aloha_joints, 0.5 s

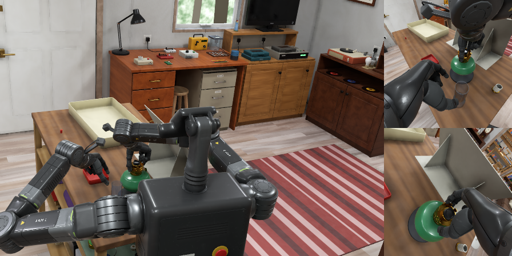R joints 100 -7 -97 61 -112 104 -64, 554 38 158, 0 1 -100, 61 -79 0, 58, tips 15 11 124, 24 84 126, 6 83 126, -10 40 66, -21 39 60. L joints 46 57 -28 121 77 -71 49, 437 175 190, -9 -53 -84, -98 17 0, 38, tips 15 -10 124, 15 -83 126, 6 -44 74, -10 -41 66, -22 -39 60. Torso joints 306. Base. Camera -918 390 1049, 84 -33 -42, -32 -94 10
[0.799, 0.996, -0.490, 2.117, 1.343, -1.242, 0.863, 0.40, 0.015, -0.010, 0.124, 0.015, -0.083, 0.126, 0.006, -0.044, 0.074, -0.010, -0.041, 0.066, -0.022, -0.039, 0.060, 1.739, -0.124, -1.695, 1.057, -1.956, 1.813, -1.116, 0.60, 0.015, 0.011, 0.124, 0.024, 0.084, 0.126, 0.006, 0.083, 0.126, -0.010, 0.040, 0.066, -0.021, 0.039, 0.060, 0.306, 0.000, 0.000, 0.000]

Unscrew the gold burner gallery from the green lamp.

[0.800, 0.995, -0.491, 2.119, 1.342, -1.243, 0.865, 0.40, 0.015, -0.010, 0.124, 0.015, -0.083, 0.126, 0.006, -0.044, 0.074, -0.010, -0.041, 0.066, -0.022, -0.039, 0.059, 1.754, -0.057, -1.707, 1.179, -1.978, 1.724, -1.235, 0.38, 0.017, 0.036, 0.120, 0.022, 0.070, 0.124, 0.006, 0.069, 0.122, -0.010, 0.040, 0.063, -0.021, 0.039, 0.057, 0.306, 0.000, 0.000, 0.000]
